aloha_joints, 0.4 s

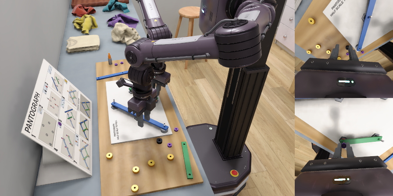R joints 90 -5 -112 93 -72 -5 142, 370 61 854, 7 -7 -99, 72 -69 10, 15. L joints 102 55 -118 105 -71 2 92, 458 281 905, 0 0 -100, -71 -70 0, 30. Torso joints 753. Base. Camera 540 924 1541, -12 -77 -63, -98 18 -3
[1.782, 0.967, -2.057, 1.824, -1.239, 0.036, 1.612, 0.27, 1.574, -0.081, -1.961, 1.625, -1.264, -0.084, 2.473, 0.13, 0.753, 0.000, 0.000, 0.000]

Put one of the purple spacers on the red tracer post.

[1.781, 0.964, -2.056, 1.824, -1.239, 0.037, 1.613, 0.27, 1.549, -0.019, -1.957, 1.627, -1.207, -0.068, 2.411, 0.00, 0.753, 0.000, 0.000, 0.000]
